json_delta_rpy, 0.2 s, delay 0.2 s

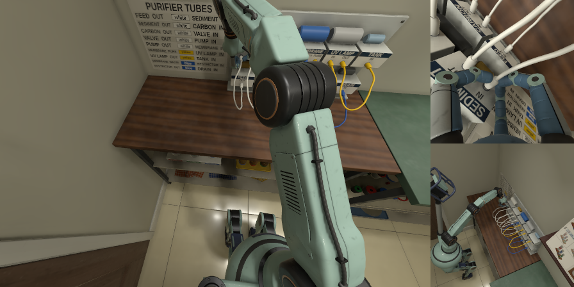R 668 177 188, 35 -23 -91, -19 93 -30, 8, tips 0 -25 131, 4 -2 132, -6 -1 132. Base. Head 6 60. Camera 45 216 566, 49 5 -87, 10 -100 0

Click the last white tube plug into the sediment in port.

{"arm": {"position": {"x": 3.6, "y": 0.8, "z": 0.3}, "rotation": {"roll": -0.2, "pitch": -1.7, "yaw": 3.1}, "grip": 0.13}}
